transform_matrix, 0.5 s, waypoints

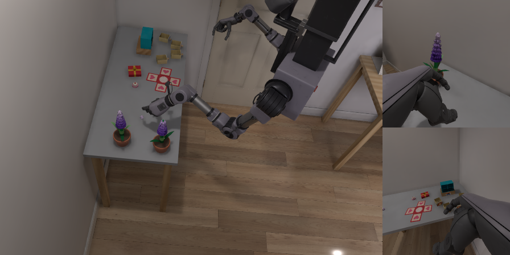R 551 -357 1003, -8 64 -77, 100 3 -8, 45, tips 15 5 124, 24 87 126, 5 44 74, -11 40 66, -27 37 59. L 606 303 917, 64 -21 -74, -20 -97 10, 29, tips 15 -16 125, 23 -77 126, 5 -44 74, -11 -40 66, -27 -38 59. Base. Camera -53 1222 2296, 23 -55 -80, -84 -53 11
right matrix: 0.029 0.996 -0.082 0.551 0.771 0.030 0.636 -0.357 0.636 -0.082 -0.767 1.003; gripper: 0.045; thumb: 0.015 0.005 0.124; index: 0.024 0.087 0.126; middle: 0.005 0.044 0.074; ring: -0.011 0.040 0.066; little: -0.027 0.037 0.059
left matrix: 0.744 -0.203 0.636 0.606 -0.086 -0.974 -0.211 0.303 0.663 0.102 -0.742 0.917; gripper: 0.029; thumb: 0.015 -0.016 0.125; index: 0.023 -0.077 0.126; middle: 0.005 -0.044 0.074; ring: -0.011 -0.040 0.066; little: -0.027 -0.038 0.059
base: 0.000 0.000 0.000

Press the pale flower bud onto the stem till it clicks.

right index: 0.024 0.088 0.126; middle: 0.005 0.044 0.073; little: -0.027 0.038 0.059
left matrix: 0.737 -0.185 0.650 0.634 -0.066 -0.977 -0.204 0.306 0.673 0.107 -0.732 0.814; ring: -0.012 -0.041 0.065
